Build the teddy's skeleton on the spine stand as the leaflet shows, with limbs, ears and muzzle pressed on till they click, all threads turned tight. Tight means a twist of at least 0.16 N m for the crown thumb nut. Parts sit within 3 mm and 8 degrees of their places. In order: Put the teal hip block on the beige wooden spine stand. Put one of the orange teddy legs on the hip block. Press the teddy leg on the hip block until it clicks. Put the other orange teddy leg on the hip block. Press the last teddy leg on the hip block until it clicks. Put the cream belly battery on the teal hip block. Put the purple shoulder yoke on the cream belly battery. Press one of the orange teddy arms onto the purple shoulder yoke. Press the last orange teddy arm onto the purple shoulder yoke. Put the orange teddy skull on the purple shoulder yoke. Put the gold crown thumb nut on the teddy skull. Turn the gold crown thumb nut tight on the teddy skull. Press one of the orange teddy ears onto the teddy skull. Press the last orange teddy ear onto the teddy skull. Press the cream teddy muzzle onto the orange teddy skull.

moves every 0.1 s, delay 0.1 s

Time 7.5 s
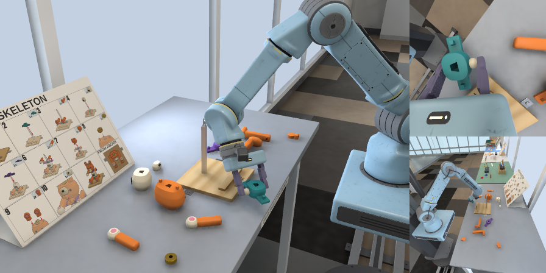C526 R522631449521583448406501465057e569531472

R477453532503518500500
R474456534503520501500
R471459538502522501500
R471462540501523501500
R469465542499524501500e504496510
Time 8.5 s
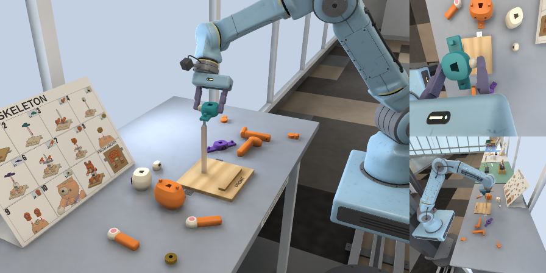C526 R493596490477583449409501542057e575524485

R493510509499505501500
R498512502
R500508500
hold
hold
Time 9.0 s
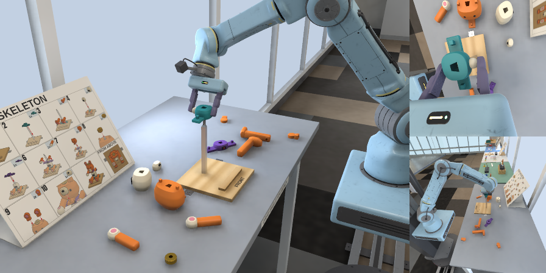C526 R491600492474582449411500546057e573526486

hold
R501506499499501499500
R501512499498501499500
R500516500
R500518501
R500525500
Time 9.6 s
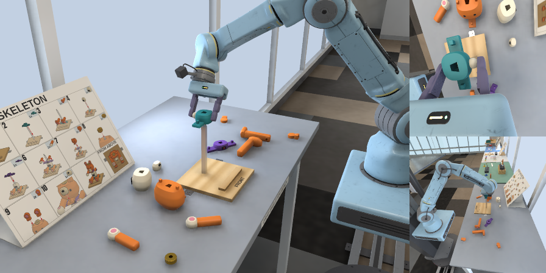C526 R491605492474581448412502547057e570528486

R500533500
R500538500
R500540499
R500542499e482519499
R500541499e482520499
